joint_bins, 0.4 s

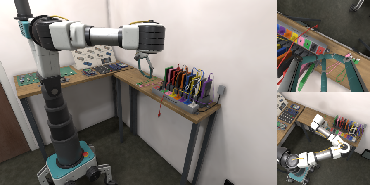R joints 93 57 -101 130 66 -88 -7, 543 -253 967, 29 -18 -94, 17 98 -14, 0, tips 0 -5 199, 5 4 200, -5 3 200. Torso joints 380. Base. Camera -151 -924 1358, 58 66 -47, 75 -66 0

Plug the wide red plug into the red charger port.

108 168 130 164 100 157 173 11 128 116 129 139 135 129 117 135 129 128 128 128 128
